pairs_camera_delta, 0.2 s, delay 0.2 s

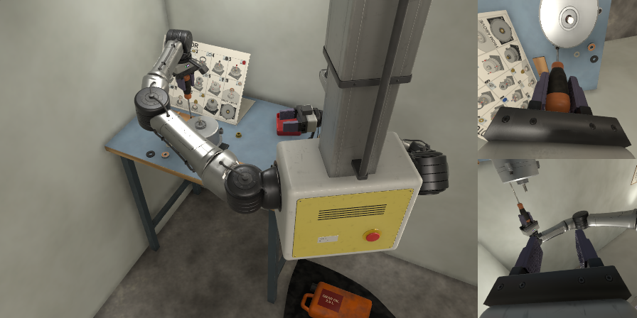R 160 -134 1445, -99 10 -4, 10 69 -72, 56. L -195 -277 1521, 4 72 69, -74 49 -46, 29. Base. Camera 1922, -4 -72 -69

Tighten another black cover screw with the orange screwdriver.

R: position x=+0 y=+0 z=+0 rotation rx=+0.1 ry=+0.0 rz=+0.0 | L: position x=-1 y=+0 z=-1 rotation rx=-1.9 ry=-34.3 rz=-33.5 grip=-5 | base forward=+0 left=+0 turn_left=+0.0
